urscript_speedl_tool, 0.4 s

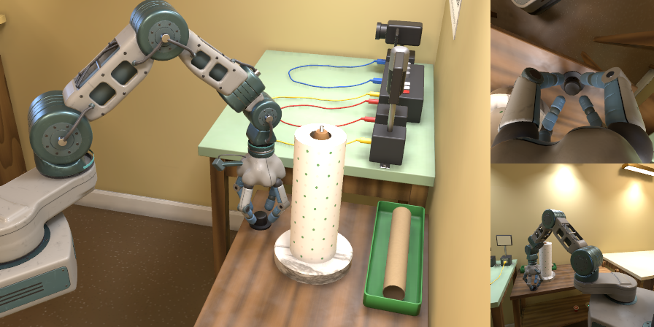R 33 795 1128, 0 100 0, 62 0 79, 46, tips 0 -32 157, 33 0 157, 0 32 157, -33 0 157. Base. Camera 1592, 0 51 86, 100 0 0

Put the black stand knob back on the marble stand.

speedl(in_tool([0.000, 0.001, 0.019, 0.00, 0.00, 0.00]), a=5)
rq_move(183)
set_thumb([0.000, -0.010, 0.004])
set_index([0.014, 0.000, 0.009])
set_middle([0.000, 0.016, 0.008])
set_ring([-0.014, 0.000, 0.008])
set_base([0.000, 0.000, 0.000])
